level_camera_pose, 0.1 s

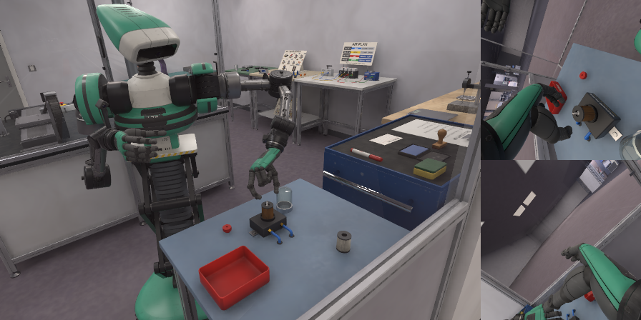R -244 258 752, 100 4 4, 4 -8 -100, 96, tips 15 -12 123, 21 106 124, 4 106 125, -13 107 122, -28 104 102. L 49 479 802, 17 90 -39, 90 1 43, 50, tips 15 -15 124, 24 -80 126, 6 -79 125, -10 -40 66, -21 -39 60. Base. Camera 611, -3 41 91, 100 7 0
R439565438600504504504492400096t500500500i500500500m500500500r500500500l500500500 L512620450517590461590501543050t500500500i500500500m500500500r500500500l500500500 B500500500

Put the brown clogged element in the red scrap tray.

L512622451517590461590501543052t500502500i500499500m500499500r500500499
